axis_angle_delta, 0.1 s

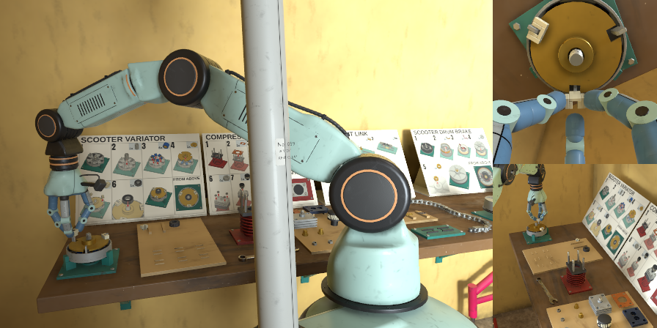R 451 461 87, 1 -1 -100, -38 93 -1, 16, tips 0 -18 146, 16 9 147, -10 6 144. Base. Camera -444 421 411, 88 -42 -20, -43 -90 1

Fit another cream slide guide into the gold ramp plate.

position: 0.1 0.0 -0.6; rotation: 0.34 0.03 -0.94 2.9; gripper: 0.0; thumb: 0.0 0.5 -0.2; index: -0.4 -0.6 -0.3; middle: 0.0 0.0 0.0
